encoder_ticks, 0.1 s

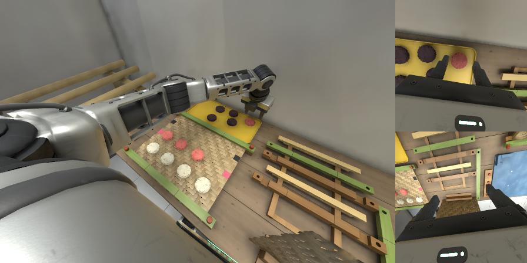R joints -23 133 42 104 -50 90 -141, 383 -265 1097, 0 0 -100, 0 -100 0, 110. L joints 72 10 -71 56 55 -74 32, 632 61 827, 36 -7 -93, -20 -98 0, 56. Torso joints 351. Base. Head 31 49. Camera 107 41 1222, 57 34 -75, 52 -85 0
1781,3558,2527,3235,1478,3070,439,110,2862,2166,1242,2689,2675,1204,2417,56,351,0,0,2048,2404,2600

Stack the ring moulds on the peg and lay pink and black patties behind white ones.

1780,3559,2527,3234,1478,3070,438,110,2853,2163,1240,2680,2670,1216,2415,56,351,0,0,2048,2403,2599
